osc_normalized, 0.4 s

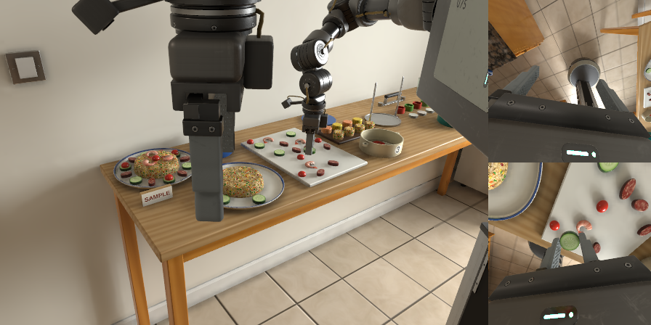R 322 -418 93, 0 0 -100, -20 -98 0, 36. L 514 369 441, 0 0 -100, 0 -100 0, 110. Camera 477 669 604, 4 -89 -46, -100 -5 1

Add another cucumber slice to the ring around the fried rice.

[0.427, 0.342, -0.049, -0.001, 0.003, 0.226, 0.38, -0.001, 0.001, 0.000, 0.000, 0.000, 0.000, -1.00]
